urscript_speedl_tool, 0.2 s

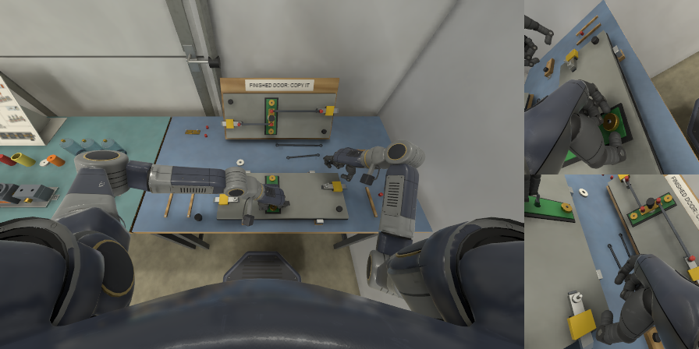R 278 581 342, 0 100 0, -70 0 71, 27, tips 16 18 107, 16 76 107, 7 44 74, -10 40 66, -21 39 59. L 41 648 225, 1 100 0, -99 1 -10, 18, tips 17 -23 106, 17 -70 108, 7 -43 74, -10 -40 66, -21 -40 59. Base. Head 0 60. Camera 691, 0 87 50, 100 0 0

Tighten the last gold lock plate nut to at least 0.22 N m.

speedl(in_tool([0.000, 0.000, 0.000, 0.00, 0.00, 0.00]), a=5) # right
rq_move(183) # right
set_thumb([0.000, 0.000, 0.000]) # right
set_index([0.000, 0.000, 0.000]) # right
set_middle([0.000, 0.000, 0.000]) # right
set_ring([0.000, 0.000, 0.000]) # right
set_little([0.000, 0.000, 0.000]) # right
speedl(in_tool([0.000, 0.000, -0.003, -0.01, 0.01, -0.02]), a=5) # left
rq_move(207) # left
set_thumb([0.000, 0.000, 0.000]) # left
set_index([0.000, 0.000, 0.000]) # left
set_middle([0.000, 0.000, 0.000]) # left
set_ring([0.000, 0.000, 0.000]) # left
set_little([0.000, 0.000, 0.000]) # left
set_base([0.000, 0.000, 0.00])
set_head([0.00, 0.00])
